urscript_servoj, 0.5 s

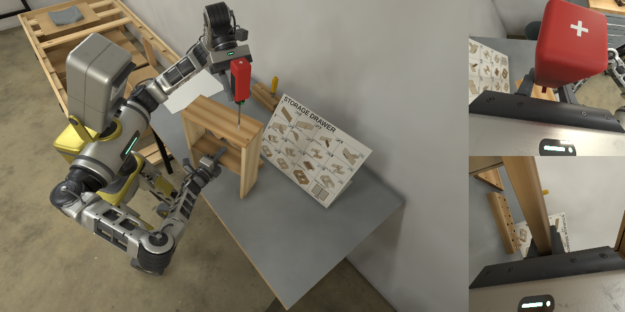R joints 89 16 -118 112 -53 -37 46, 382 166 175, 31 95 0, 0 0 100, 15. L joints 120 38 -61 82 108 -93 8, 454 118 519, 44 -54 -72, -77 -64 0, 42. Torso joints 368. Base. Camera 596 -438 1001, -16 58 -80, 96 27 0
servoj([1.5451, 0.2848, -2.0624, 1.9625, -0.9219, -0.6443, 0.8029]) # right
rq_move(221) # right
servoj([2.0962, 0.6569, -1.0716, 1.4350, 1.8820, -1.6303, 0.1457]) # left
rq_move(158) # left
set_torso([0.368])
set_base([0.000, 0.000, 0.0000])

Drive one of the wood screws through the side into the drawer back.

servoj([1.5517, 0.2836, -2.0635, 1.9650, -0.9120, -0.6420, 0.7994]) # right
rq_move(255) # right
servoj([2.0761, 0.5771, -1.0898, 1.3311, 1.8312, -1.5942, 0.0926]) # left
rq_move(182) # left
set_base([0.000, 0.000, -0.0003])
